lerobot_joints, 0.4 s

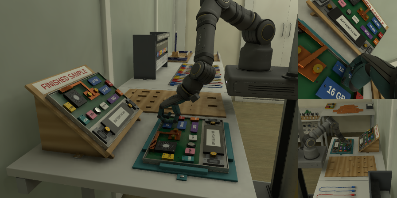R joints -33 58 32 96 -94 54 130, 378 365 779, 1 1 -100, 100 -9 1, 0, tips 15 33 89, 16 43 90, 6 37 62. Torso joints 557. Base. Camera 254 1166 1124, 22 -93 -30, -97 -23 -1
{"j1.pos": -33.4, "j2.pos": 58.5, "j3.pos": 32.0, "j4.pos": 96.2, "j5.pos": -93.8, "j6.pos": 54.1, "j7.pos": 129.8, "grip.pos": 0, "thumb_x.pos": 14.7, "thumb_y.pos": 33.5, "thumb_z.pos": 89.3, "index_x.pos": 16.3, "index_y.pos": 42.6, "index_z.pos": 89.7, "middle_x.pos": 5.7, "middle_y.pos": 36.7, "middle_z.pos": 62.0, "t1.pos": 557.3, "forward.pos": 0.0, "left.pos": 0.0, "turn_left.pos": 0.0}

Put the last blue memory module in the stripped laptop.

{"j1.pos": -33.2, "j2.pos": 57.3, "j3.pos": 32.6, "j4.pos": 96.7, "j5.pos": -92.0, "j6.pos": 54.6, "j7.pos": 128.2, "grip.pos": 47, "thumb_x.pos": 13.1, "thumb_y.pos": 2.6, "thumb_z.pos": 89.1, "index_x.pos": 11.8, "index_y.pos": 77.9, "index_z.pos": 89.1, "middle_x.pos": 5.6, "middle_y.pos": 36.8, "middle_z.pos": 62.0, "t1.pos": 556.5, "forward.pos": 0.0, "left.pos": 0.0, "turn_left.pos": 0.0}
